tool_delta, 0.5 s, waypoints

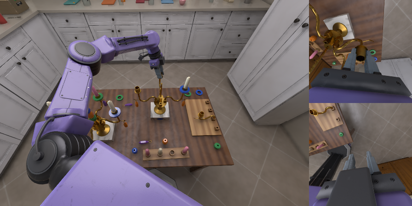R 541 339 170, 0 100 0, 100 0 -10, 35. L 38 500 578, 27 96 -10, 36 0 93, 27. Base. Head 29 54. Camera 745, 0 81 58, 100 0 0

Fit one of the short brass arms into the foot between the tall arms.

R500500500 L505500513500500500490 B500500500 E499500
